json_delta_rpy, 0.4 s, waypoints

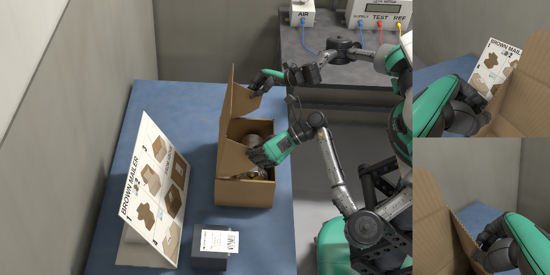R 576 -148 257, 64 32 -70, 50 -86 6, 0, tips 18 39 124, 21 55 125, 5 50 124, -12 50 121, -27 49 109. L 574 127 258, 64 -31 -70, -49 -87 -6, 0, tips 18 -39 124, 20 -55 127, 5 -50 124, -12 -49 121, -27 -49 109. Base. Camera 641 1223 1433, 5 -70 -71, -100 -7 1

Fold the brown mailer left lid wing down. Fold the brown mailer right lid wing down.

{"right": {"position": {"x": -25.3, "y": 5.5, "z": -32.6}, "rotation": {"roll": 0.3, "pitch": -9.8, "yaw": -0.2}, "thumb": {"thumb_x": -1.5, "thumb_y": 17.6, "thumb_z": -7.2}, "index": {"index_x": -0.7, "index_y": -11.0, "index_z": -4.1}, "middle": {"middle_x": 0.1, "middle_y": -3.1, "middle_z": -1.8}, "ring": {"ring_x": 0.2, "ring_y": -0.9, "ring_z": -0.2}, "little": {"little_x": 0.0, "little_y": 0.7, "little_z": 0.6}}, "left": {"position": {"x": -26.5, "y": -5.6, "z": -33.7}, "rotation": {"roll": 0.1, "pitch": -10.0, "yaw": 0.0}, "thumb": {"thumb_x": -4.2, "thumb_y": -18.0, "thumb_z": -7.0}, "index": {"index_x": -0.1, "index_y": 15.4, "index_z": -5.9}, "middle": {"middle_x": 0.0, "middle_y": 1.3, "middle_z": -0.7}, "ring": {"ring_x": 0.0, "ring_y": 1.0, "ring_z": 0.0}, "little": {"little_x": 0.0, "little_y": 1.0, "little_z": 0.0}}, "base": {"forward": -0.2, "left": 0.0, "turn_left": 0.0}}
